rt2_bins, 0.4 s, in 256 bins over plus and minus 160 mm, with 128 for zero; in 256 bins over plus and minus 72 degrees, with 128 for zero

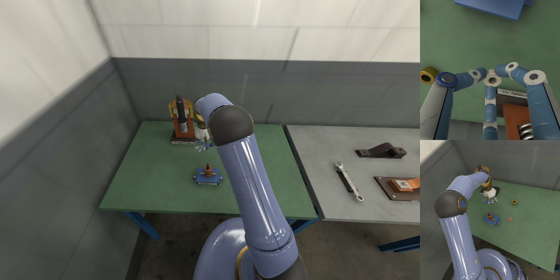R 552 206 101, 0 0 -100, 29 96 0, 19, tips 0 -13 145, 17 6 145, -18 11 146. Base. Camera 20 155 725, 68 3 -73, 4 -100 0

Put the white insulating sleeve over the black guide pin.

0 68 116 168 128 128 144 247 128 128 128 127 130 128 128 128 128 128 128 128
